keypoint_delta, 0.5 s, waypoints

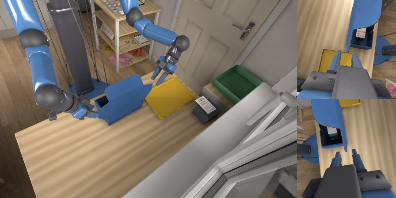R -157 622 378, 42 85 33, 62 0 -79, 35. L 128 621 601, -42 85 -33, -62 0 78, 34. Base. Camera 834, 11 79 60, 99 -14 0

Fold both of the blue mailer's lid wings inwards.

R523549525505503492500500499 L472551486504500492499498499 B500500500
